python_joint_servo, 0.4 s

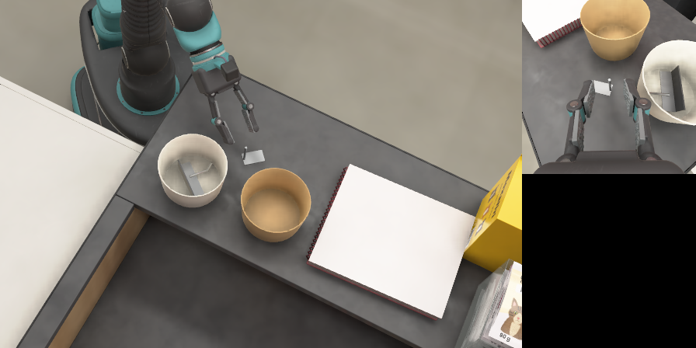R joints -2 -2 64 10 65 169, 587 51 1101, 79 18 -59, 22 -98 0, 40. Torso joints 145. Camera 1212 -242 2388, -37 21 -90, 32 94 9
arm.servo_j([-0.029, -0.042, 1.125, 0.172, 1.129, 2.955])
arm.gripper.move(0.040)
torso.move(0.145)

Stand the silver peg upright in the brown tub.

arm.servo_j([-0.036, -0.015, 1.162, 0.171, 1.066, 2.950])
arm.gripper.move(0.028)
